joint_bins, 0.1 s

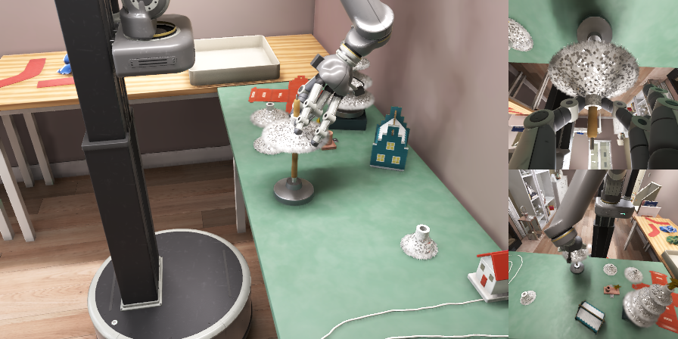R joints 3 49 -26 99 -21 83 38, 413 -214 248, -62 -1 -79, 0 -100 1, 24, tips 0 -25 175, 30 95 177, 0 22 178, -30 105 172. Torso joints 899. Camera 147 -1252 793, 12 83 -55, 99 -15 -2

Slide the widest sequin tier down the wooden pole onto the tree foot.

129 135 130 126 132 122 131 16 128 128 128 128 128 128 128 128 128 128 128 128 128
